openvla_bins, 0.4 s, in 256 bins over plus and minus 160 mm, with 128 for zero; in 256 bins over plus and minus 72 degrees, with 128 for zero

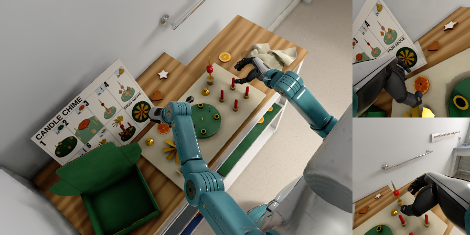R 230 -160 1164, -67 21 71, 17 -89 43, 44, tips 15 17 124, 24 76 125, 6 76 125. L -56 22 1263, 12 46 88, 89 34 -30, 41, tips 15 -8 117, 15 -85 117, 6 -43 74. Base. Camera 2027, -12 -45 -88

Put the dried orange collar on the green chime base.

128 128 128 128 128 128 118 128 128 128 128 128 128 128 128 128 130 136 142 128 128 128 109 128 128 128 128 128 128 128 128 128 128 128 128
